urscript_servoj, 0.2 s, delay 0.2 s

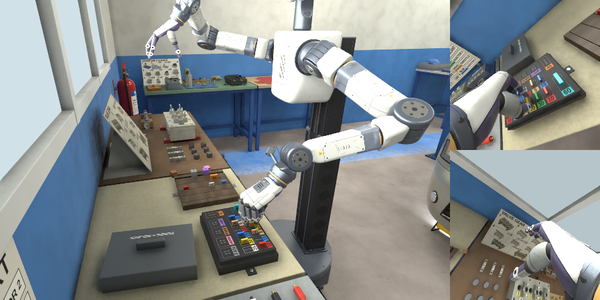R joints 100 24 -69 92 -115 99 -119, 594 -64 1262, 0 0 -100, 100 0 0, 96, tips 15 -12 123, 21 106 124, 4 106 125, -13 107 122, -28 104 102. L joints -44 58 26 109 49 -40 19, 387 516 861, 4 0 -100, -99 -14 -4, 5, tips 15 -33 124, 16 -60 125, 7 -45 63, -10 -43 57, -22 -42 52. Torso joints 763. Base. Camera 579 1133 1352, -17 -90 -39, -98 19 0
servoj([1.7377, 0.4263, -1.2098, 1.6133, -2.0023, 1.7238, -2.0683]) # right
rq_move(0) # right
set_thumb([0.015, -0.012, 0.123]) # right
set_index([0.021, 0.106, 0.124]) # right
set_middle([0.004, 0.106, 0.125]) # right
set_ring([-0.013, 0.107, 0.122]) # right
set_little([-0.028, 0.104, 0.102]) # right
servoj([-0.7756, 1.0185, 0.4580, 1.9107, 0.8577, -0.6906, 0.3270]) # left
rq_move(243) # left
set_thumb([0.015, -0.033, 0.124]) # left
set_index([0.016, -0.060, 0.125]) # left
set_middle([0.007, -0.045, 0.063]) # left
set_ring([-0.010, -0.043, 0.057]) # left
set_little([-0.022, -0.042, 0.052]) # left
set_torso([0.763])
set_base([0.000, 0.000, 0.0000])

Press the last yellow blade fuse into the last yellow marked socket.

servoj([1.7387, 0.4243, -1.2100, 1.6119, -2.0022, 1.7246, -2.0680]) # right
servoj([-0.8146, 0.9186, 0.4853, 1.9243, 0.8109, -0.5622, 0.2783]) # left
rq_move(255) # left
set_thumb([0.021, -0.074, 0.101]) # left
set_index([0.025, -0.018, 0.100]) # left
set_ring([-0.010, -0.043, 0.056]) # left
set_little([-0.022, -0.042, 0.051]) # left
set_base([0.000, 0.000, -0.0002])
